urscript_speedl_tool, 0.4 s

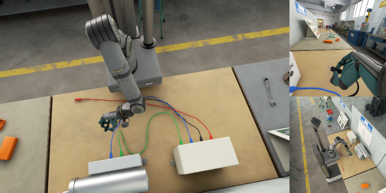R -207 813 198, -30 77 -56, -91 -6 41, 3, tips 15 26 90, 16 46 92, 5 38 53. Base. Camera 918, -3 91 41, 100 3 0

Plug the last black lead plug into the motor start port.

speedl(in_tool([-0.002, -0.134, -0.002, 0.46, -0.11, -0.51]), a=5)
rq_move(255)
set_thumb([0.000, 0.000, 0.000])
set_index([0.000, 0.000, 0.000])
set_middle([0.000, 0.000, 0.000])
set_base([0.000, 0.000, 0.000])
